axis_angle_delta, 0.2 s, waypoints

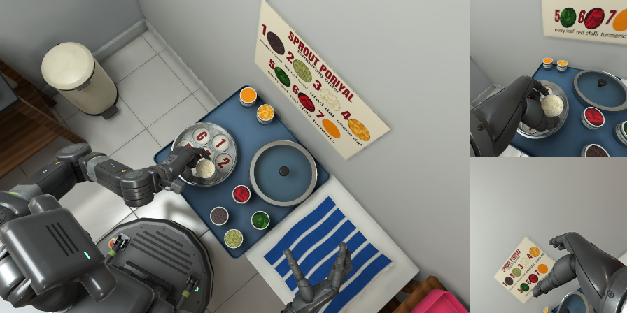R 374 -399 300, 82 56 13, 53 -82 23, 96, tips 15 -12 123, 21 106 124, 4 106 125, -13 107 122, -28 104 102. L 451 -68 119, 15 -54 -83, -97 -26 0, 30, tips 15 -16 125, 15 -77 126, 6 -45 63, -10 -43 56, -22 -42 51. Camera 322 -226 1064, 21 10 -97, 46 -89 1

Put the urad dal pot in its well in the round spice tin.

right position: 0.0 0.0 0.0
left position: 0.0 0.0 -1.3; gripper: 1.5; thumb: 0.2 -2.2 -0.4; index: 0.2 2.1 -0.4; middle: 0.0 0.0 0.0; ring: 0.0 0.0 0.0; little: 0.1 0.1 0.0
